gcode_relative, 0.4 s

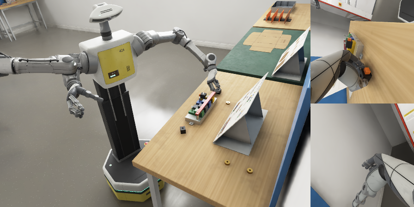R 529 -323 427, 85 42 -31, 48 -86 17, 104, tips 9 -10 133, 25 112 135, 7 113 135, -11 113 131. L 410 592 24, 60 19 -77, -29 96 0, 24, tips 15 -31 134, 26 -71 135, 6 -71 135, -11 -44 67. Base. Camera 1334 -508 935, -70 43 -57, 58 81 -11

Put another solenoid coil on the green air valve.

T2 G91 G1 X-0.3 Y-0.1 Z5.4 A0.0 B0.0 C0.0 S9.1
T2 M100 (thumb) -1.9 11.4 7.0
T2 M100 (index) 0.4 -5.3 2.7
T2 M100 (middle) 0.5 -4.5 2.9
T2 M100 (ring) 0.0 -1.2 -3.9
